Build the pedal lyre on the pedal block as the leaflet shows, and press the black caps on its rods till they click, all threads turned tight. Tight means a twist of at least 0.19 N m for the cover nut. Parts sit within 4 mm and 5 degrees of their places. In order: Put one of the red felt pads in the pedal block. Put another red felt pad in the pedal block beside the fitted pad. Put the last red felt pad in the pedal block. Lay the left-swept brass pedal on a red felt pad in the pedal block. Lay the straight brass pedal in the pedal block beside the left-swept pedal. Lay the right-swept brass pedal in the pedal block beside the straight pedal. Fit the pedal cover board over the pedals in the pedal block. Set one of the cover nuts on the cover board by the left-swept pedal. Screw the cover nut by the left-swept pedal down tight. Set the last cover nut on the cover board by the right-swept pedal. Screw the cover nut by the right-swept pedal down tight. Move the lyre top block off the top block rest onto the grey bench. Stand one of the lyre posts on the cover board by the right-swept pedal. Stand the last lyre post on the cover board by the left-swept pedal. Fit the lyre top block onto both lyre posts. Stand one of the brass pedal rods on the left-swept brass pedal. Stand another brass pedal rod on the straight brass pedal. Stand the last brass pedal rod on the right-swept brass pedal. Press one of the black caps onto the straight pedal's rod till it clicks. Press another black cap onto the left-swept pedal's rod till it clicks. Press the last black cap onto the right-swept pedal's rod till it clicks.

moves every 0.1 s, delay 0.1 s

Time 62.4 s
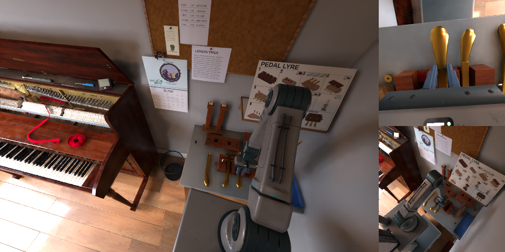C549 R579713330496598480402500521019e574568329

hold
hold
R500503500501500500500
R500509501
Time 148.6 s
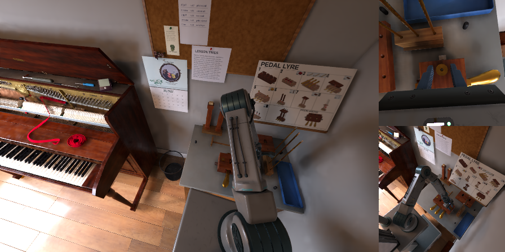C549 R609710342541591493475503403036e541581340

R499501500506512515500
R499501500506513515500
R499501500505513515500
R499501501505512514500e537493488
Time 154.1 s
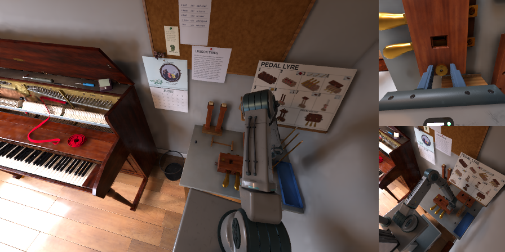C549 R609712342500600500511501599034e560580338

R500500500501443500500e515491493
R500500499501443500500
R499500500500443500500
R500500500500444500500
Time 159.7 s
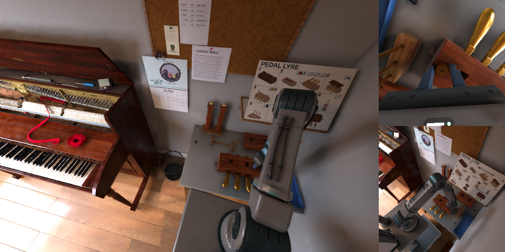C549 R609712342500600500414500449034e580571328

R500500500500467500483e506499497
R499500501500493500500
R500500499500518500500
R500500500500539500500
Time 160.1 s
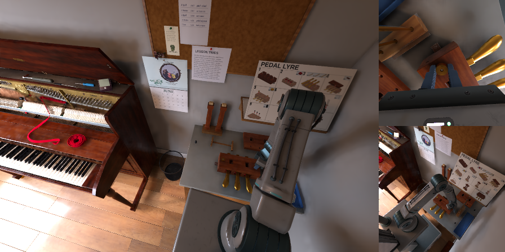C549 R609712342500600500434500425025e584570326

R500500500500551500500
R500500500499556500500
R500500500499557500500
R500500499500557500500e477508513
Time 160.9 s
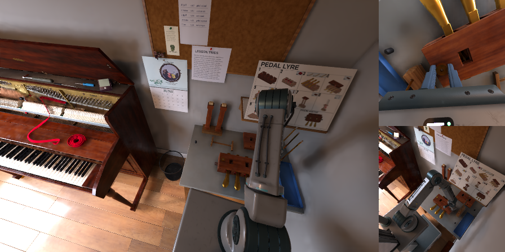C549 R609712342500600500421500562025e569575334

R499500500499557500500
R499500500499556500500e482510508
R499500500499556499500
R499500500499557499500
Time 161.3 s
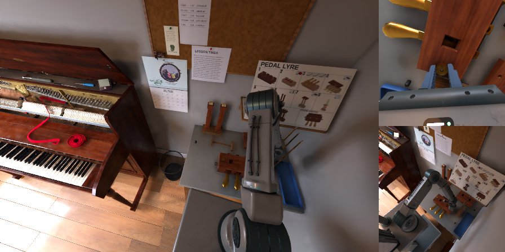C549 R609712342499600500490500599025e563579337

R499500500500557500500e485510506
R499500500500556500500
R499500501500555500500
R499500501500547500500
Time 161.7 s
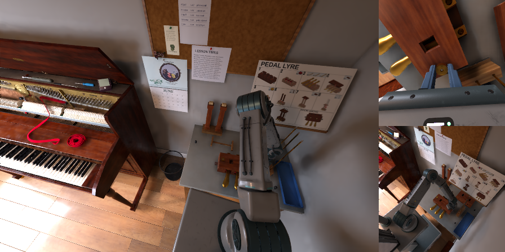C549 R609712342500600500565500576025e557582340

R499500501500533500510
R499500501500507500509e498501501
R500500500500482500500
R501500499500461500500
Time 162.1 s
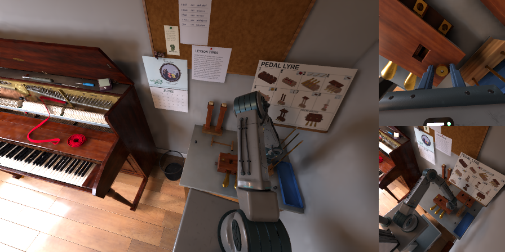C549 R609712342500600500582500557034e555584340

R501500500500450501500e508494497
R500500500500445501500
R499500500500443500500
R500499500501443500500e511491495
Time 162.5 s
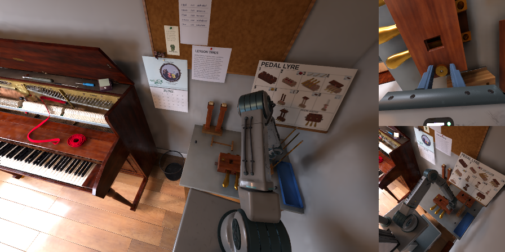C549 R609712342500600500531500595034e558582339

R500500500500443500500
R500500500500443500500
R500500500500443500500
R500500499500443501500e517491492
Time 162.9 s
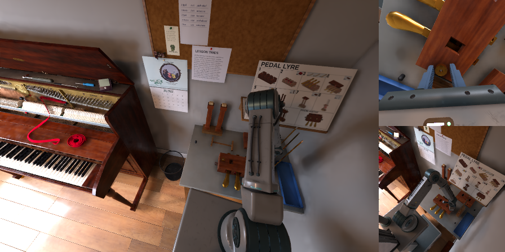C549 R609712342500600500453500588034e563578337

R500500500500443501500
R500500500500444500500
R500500500500444500500e518491490
R500499500500443500500
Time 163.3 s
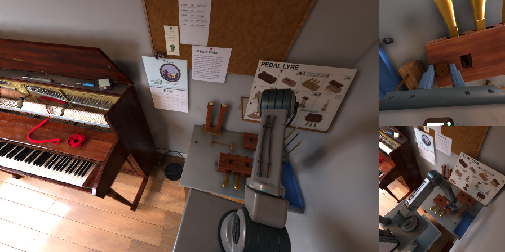C549 R609712342500600500404500527034e571574333

R500500500500443501500e519493489
R500500500500443501500
R500500499500445501500
R500500500501454500500
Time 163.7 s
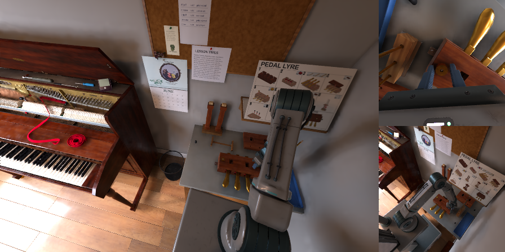C549 R609712342500600499414499449034e579571329

R500500500501465500484e510497494
R500500500500480500500
hold
hold
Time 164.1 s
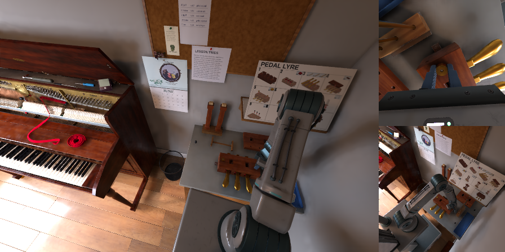C549 R609712342500600500443500418023e583570326

R500499500500513500494
R500499500500527500500
R500499500500541500500
R500500500500550500500
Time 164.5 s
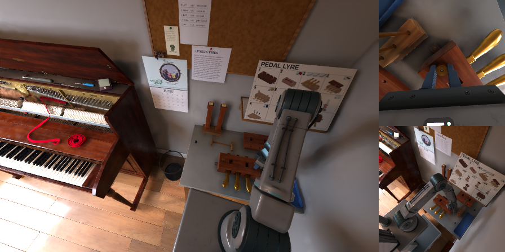C549 R609712342500600500425500434023e582571327

R500500500500555500500
R500500500499557500500e476509514
R500500500499557500500
R500500500499557499500
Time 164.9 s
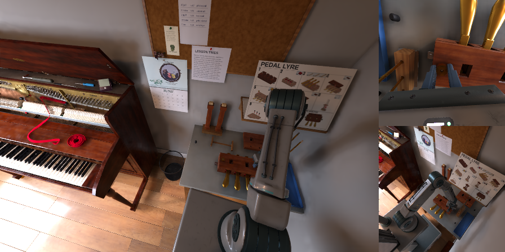C549 R609712342499600500400499506023e575573331

R500500500500556499500e478509511
R500500500500556499500
R500500500500556499500
R499500500499557500500
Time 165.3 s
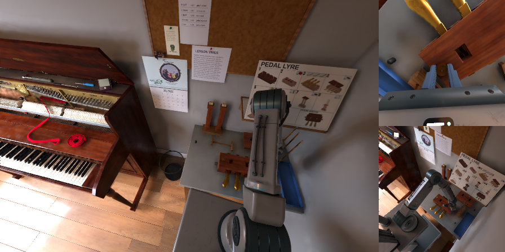C549 R609712342500600500435500576023e567576335

R499500500499557500500e480511509
R499500500499557500500
R500500500499557499500
R500500500499557500500
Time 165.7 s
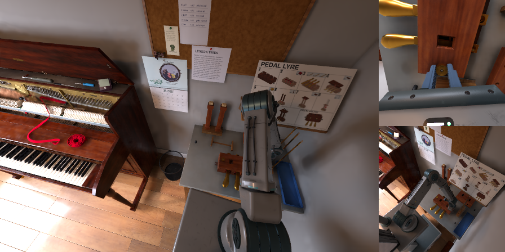C549 R609712342500600500510500599023e560581339

R500500500500556500500e487509505
R500500501500555500500
R500500501499547500500
R500500501499533500511
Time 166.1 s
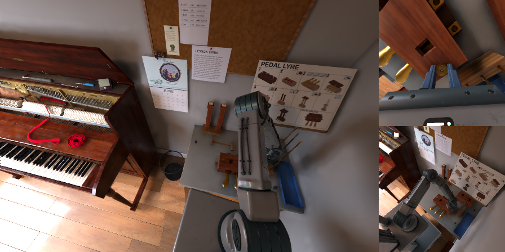C549 R609712342500600500577500563023e556584341

R500499501500507500500
R500500501500482500500
R500500499500462500500e505496498
R500500499500450500500
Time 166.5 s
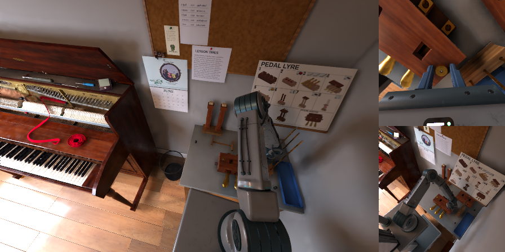C549 R609712342500600500578500563034e555584341

R500500499500444500500e510492496
R500500499500443500500e511493496
R500500500500443501500
R499500500500443501500e512492495
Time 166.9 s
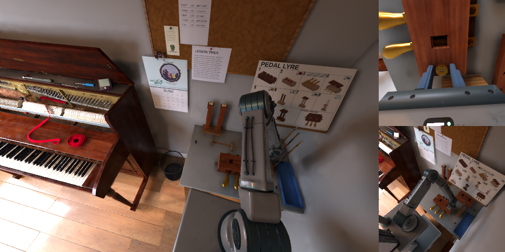C549 R609712342500600500511500599034e559582339

R501500500501443500500
R500500500501443500500
R500499500500444500500e514492493
R500500500500443500500
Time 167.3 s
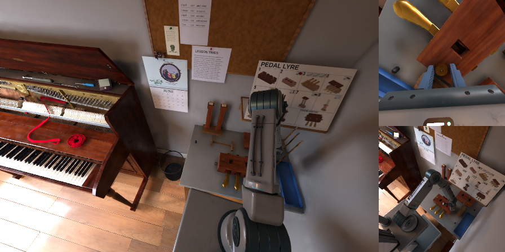C549 R609712342500600500436500577034e565578336

R499500500500443500500
R500500499500443501500
R500499500500444501500e517494491
R500500500500444500500
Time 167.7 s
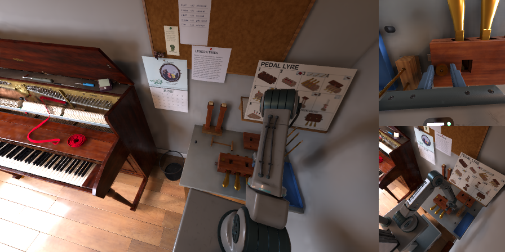C549 R609712342499600500400499506034e572574333

R500500500500443500500
R500500500500445500500
R500500500500454500500
R500500500500467500483
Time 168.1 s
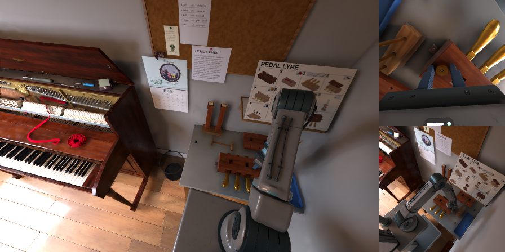C549 R609712342500600500425500434034e580571328

R500500500500492500500
R500500500500518500500e494501504
R500500500500540500500e486503508
R500500500500551500500
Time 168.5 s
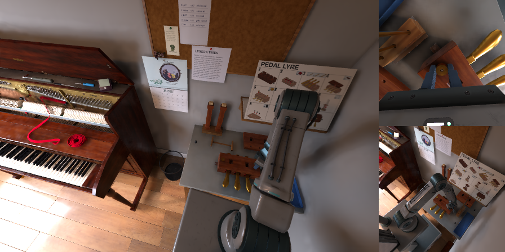C549 R609712342500600500425500433025e581571327

R500500500500556500500e479507512
R500500500500557500500
R500500500500556500500
R500500500499556500500e477509512
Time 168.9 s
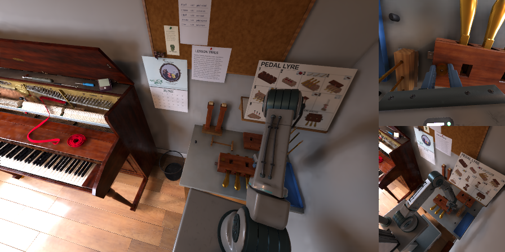C549 R609712342499600500401499516025e572574333

R500500500499557500500
R499500500499557499500
R499500500500557499500e481510509
R499500500500556499500
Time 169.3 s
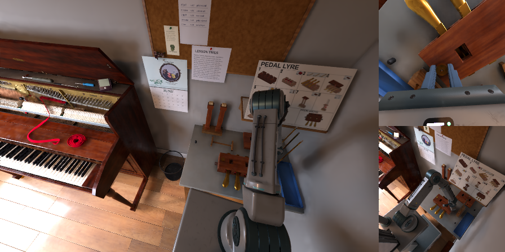C549 R609712342500600500435500576025e566577336

R499500500499556500500
R499500500499557500500
R499500500499557500500e485510506
R499500500500556500500
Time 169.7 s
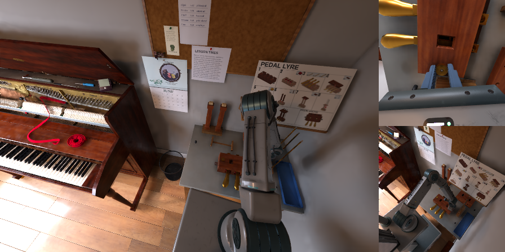C549 R609712342500600500510500599025e560581339

R499500501500556500500
R499500501500555500500e487509505
R499500501500547500500
R499500501499536500510
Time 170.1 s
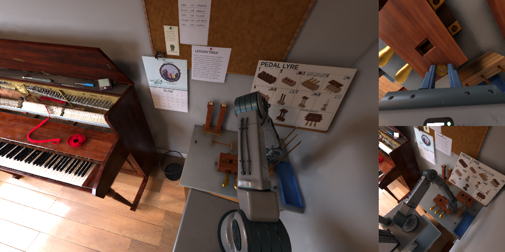C549 R609712342500600500577500564025e555584341

R499500501500520500509
R500500501500507500500
R500500499500501500500
hold
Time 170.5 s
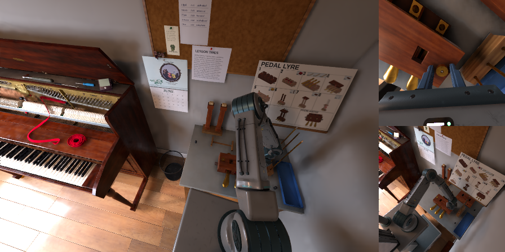C549 R609712342500600500591500542034e554586341

R500500500
hold
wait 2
R500500500500488500500
R500500500500474500500
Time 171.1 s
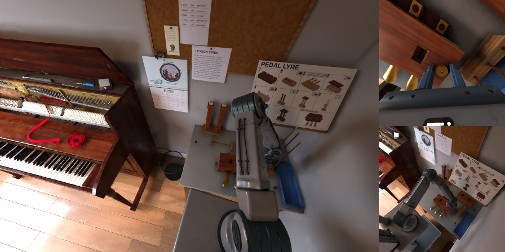C549 R609712342500600500591500542034e554586341

R500499500500459500500
R500499500500450500500e507494497
R500500499500445500500
R500501500500443501500e509495497
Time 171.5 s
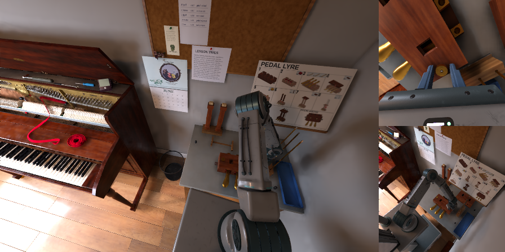C549 R609712342500600500550500587034e557583340

R500500500500443501500
R500499500500443500500
R500499500501443500500e513491494
R500500500501443501500
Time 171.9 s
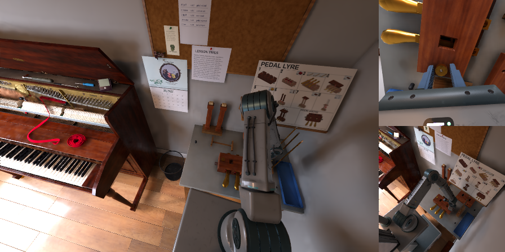C549 R609712342500600500481500598034e561580338

R500500499500443500500
R500500500500443500500
R500500500500443500500
R500500500500444501500e517493492
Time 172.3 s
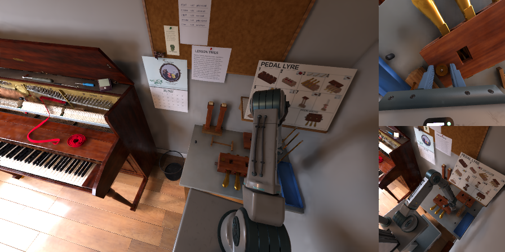C549 R609712342500600500416500554034e567576335

R500500500500444500500
R500500500500443500500
R500500500500443500500
R500500500500445501500e519494489
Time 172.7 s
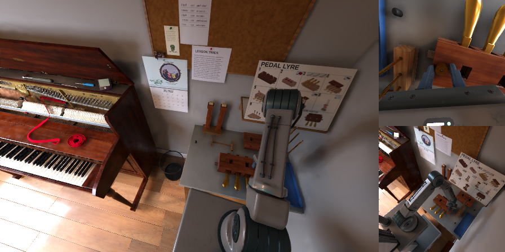C549 R609712342500600500403500477034e575573331

R500499500500454501500
R500500500500467500484
R500500500501493500500
R500500500500518500500e493502504
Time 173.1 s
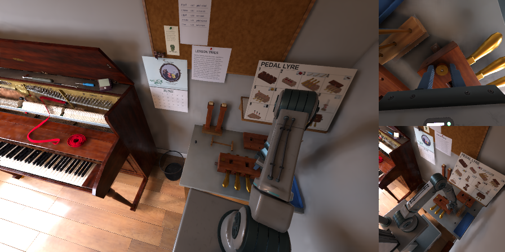C549 R609712342500600499437499422032e581571327

R500500500500539500500
R500500500500551499500e480506512
R500500500500557500494
R500500500499557500500
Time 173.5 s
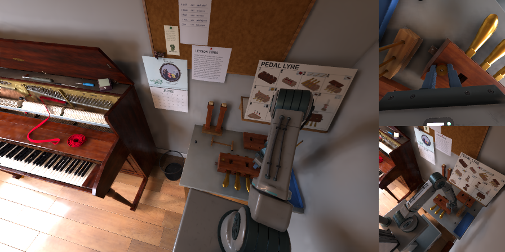C549 R609712342500600500410500457023e577572330

R500500500499556500500e477510512
R500500500499556500500
R500500500500557499500
R499500500499557499500e480510510
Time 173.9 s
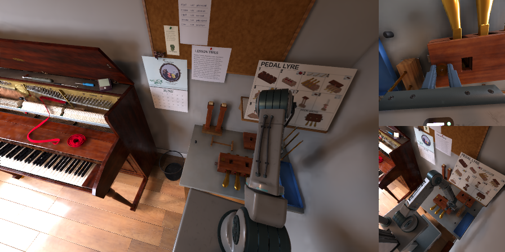C549 R609712342499600500406499535023e569576334

R499500500499557499500
R499500500499557500500e481511509
R499500500500556500500
R499500500500556500500
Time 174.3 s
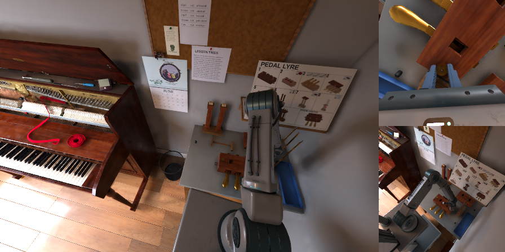C549 R609713342500600500461500592023e562580338

R499500500499557500500e487508505
R499500500499557500500
R499500501499557500500e487509505
R499500501500555500500
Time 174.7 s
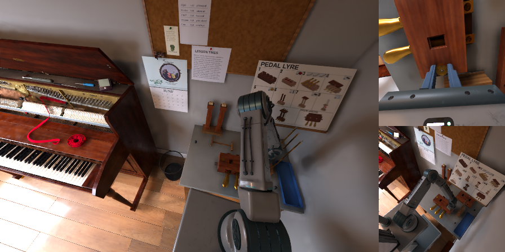C549 R609712342500600500539500592023e557583340

R499500501500546500500
R499500501500533500511
R500500501500508500500e496503501
R500500500500483500500
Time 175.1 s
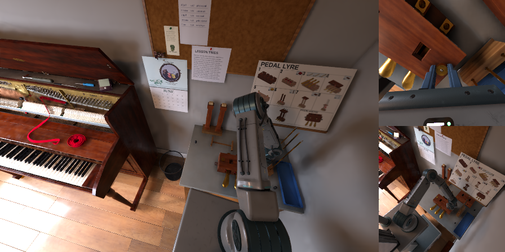C549 R609713342499600500587500549034e554585341

R500500499500461500500
R500500499500449500500
R501500500500444500500e508494497
R500500500500443500500
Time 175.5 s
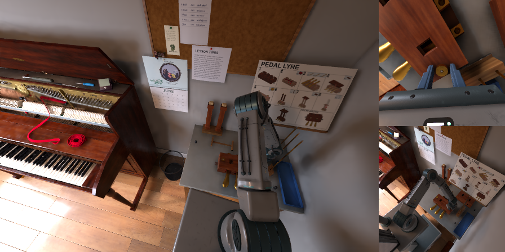C549 R609712342500600500549500587034e557583340

R500500500500443500500
R500500499500443500500e512492495
R500500500500443501500
R500500500500443501500e513492495
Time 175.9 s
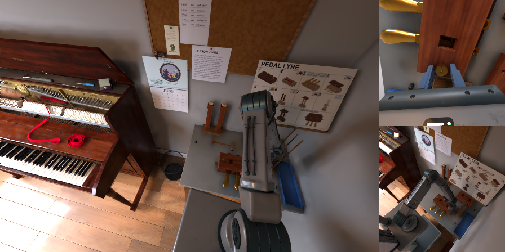C549 R609712342500600500481500598034e560581339

R500499500501444500500
R500500500501444500500
R500500500500443500500e516492492
R500500500500443500500
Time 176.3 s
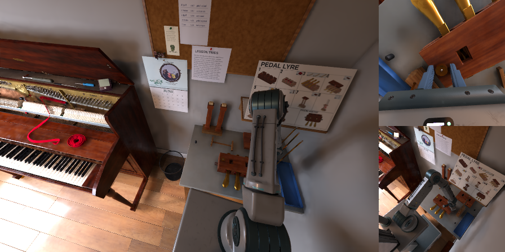C549 R609713342500600500416500555034e567577336

R499500500500443500500
R500500499500443501500e519492490
R500500500500443501500
R500500500500445500500
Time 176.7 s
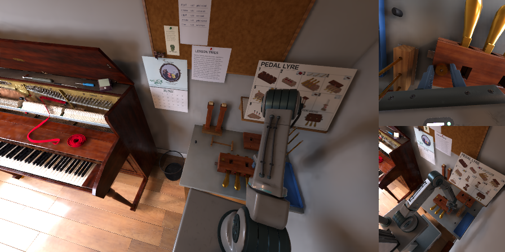C549 R609713342499600500406499467034e576573331

R501499500501454500500
R500499500500465500483
R500500500500480500500
hold
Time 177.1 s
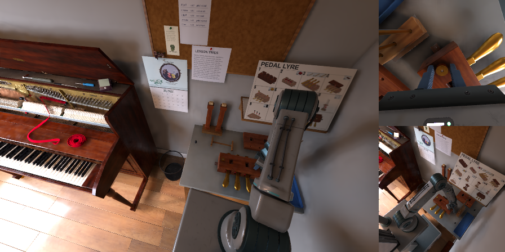C549 R609712342500600500441500419025e581571328

hold
hold
hold
hold
R500500500500512500500e493502504
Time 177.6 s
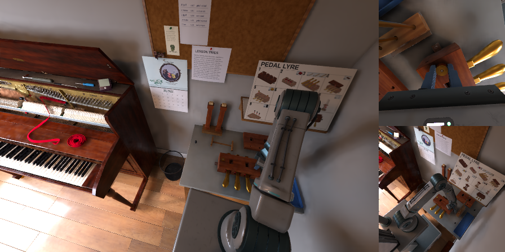C549 R609712342500600500443500418025e582571327

R500500500500526500500
R500501500500540500500
R500501500500549500500
R500501500500554500500e478508513
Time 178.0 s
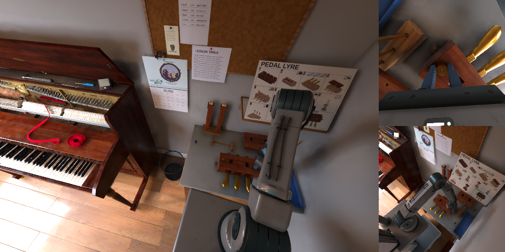C549 R609712342500600500420500440025e579572329

R500501500499555499500
R500501500499555499500
R500501500499556500500
R500501500500556500500
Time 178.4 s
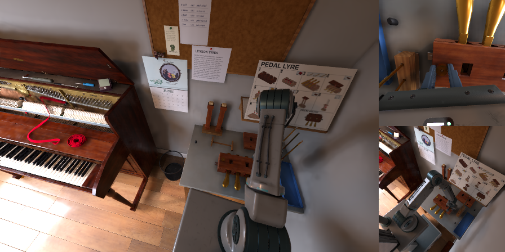C549 R609712342500600500401500513025e570575334

R500501500500555500500e484509508
R500501500500555500500
R500501500499555499500
R500501500499556499500e484510507
